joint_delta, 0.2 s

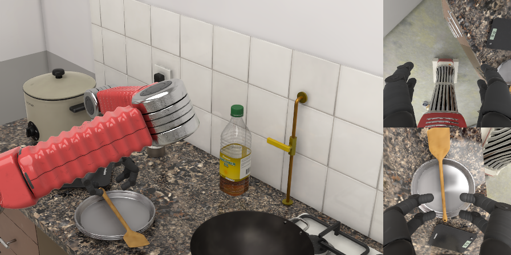R joints -14 110 7 116 102 -70 -81, 400 -451 103, 1 0 -100, -34 94 0, 44, tips 18 -31 132, 18 30 131, -18 30 131, -18 -30 131. L joints 118 7 -93 68 -69 98 -28, 544 -19 292, 0 0 -100, 0 -100 0, 126, tips 18 74 147, 18 -74 147, -18 -74 147, -18 74 147. Torso joints 396. Camera -830 -512 882, 89 -10 -45, -11 -99 0

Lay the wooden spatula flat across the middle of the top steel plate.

R584492475533518448515501t500500499i500500500m500500500r500499500 L500500500500500500500500
